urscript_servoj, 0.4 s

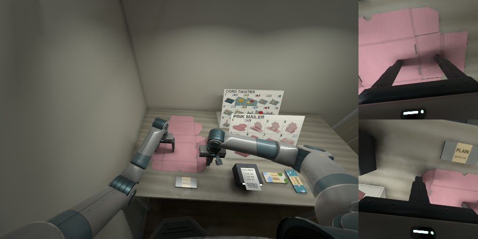R joints 42 42 -74 114 -129 88 -104, 451 -209 59, 0 -1 -100, 14 99 -1, 0. L joints 28 -2 -28 77 11 -102 21, 590 52 15, 0 0 -100, 14 99 0, 110. Torso joints 881. Base. Camera 125 -10 806, 68 -6 -73, -9 -100 0
servoj([0.7322, 0.7367, -1.2891, 1.9946, -2.2501, 1.5434, -1.8194]) # right
rq_move(255) # right
servoj([0.4837, -0.0353, -0.4913, 1.3420, 0.2001, -1.7852, 0.3592]) # left
rq_move(37) # left
set_torso([0.881])
set_base([0.000, 0.000, 0.0000])

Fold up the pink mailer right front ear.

servoj([0.7637, 0.6120, -1.2861, 1.9704, -2.2464, 1.6113, -1.7575]) # right
servoj([0.4755, -0.0386, -0.4994, 1.2924, 0.1904, -1.7318, 0.3582]) # left
rq_move(36) # left
set_torso([0.879])
set_base([0.000, 0.000, 0.0007])
